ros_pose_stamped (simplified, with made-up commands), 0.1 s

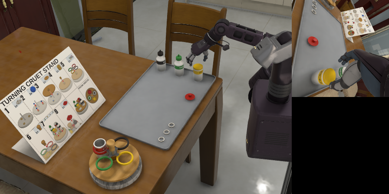R 345 -508 906, 13 -23 -96, 88 48 1, 58, tips 12 4 105, 20 75 106, 5 75 105, -8 33 56, -18 33 50. Base. Camera 196 894 1901, 22 -73 -65, -97 -21 -9
pose: {position: {x: 0.3449, y: -0.5083, z: 0.9063}, orientation: {x: 0.505, y: 0.853, z: -0.064, w: 0.117}}
gripper: {position: 0.0580}
thumb: {thumb_x: 0.0123, thumb_y: 0.0040, thumb_z: 0.1047}
index: {index_x: 0.0202, index_y: 0.0746, index_z: 0.1056}
middle: {middle_x: 0.0051, middle_y: 0.0746, middle_z: 0.1055}
ring: {ring_x: -0.0080, ring_y: 0.0335, ring_z: 0.0556}
little: {little_x: -0.0182, little_y: 0.0329, little_z: 0.0500}
base: {forward: 0.0000, left: 0.0000, turn_left: 0.000}

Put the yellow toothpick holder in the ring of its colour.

pose: {position: {x: 0.3403, y: -0.5181, z: 0.8818}, orientation: {x: 0.507, y: 0.850, z: -0.071, w: 0.122}}
gripper: {position: 0.0581}
thumb: {thumb_x: 0.0123, thumb_y: 0.0038, thumb_z: 0.1047}
index: {index_x: 0.0202, index_y: 0.0748, index_z: 0.1056}
middle: {middle_x: 0.0051, middle_y: 0.0748, middle_z: 0.1055}
ring: {ring_x: -0.0080, ring_y: 0.0334, ring_z: 0.0556}
little: {little_x: -0.0178, little_y: 0.0328, little_z: 0.0494}
base: {forward: -0.0001, left: 0.0001, turn_left: 0.000}
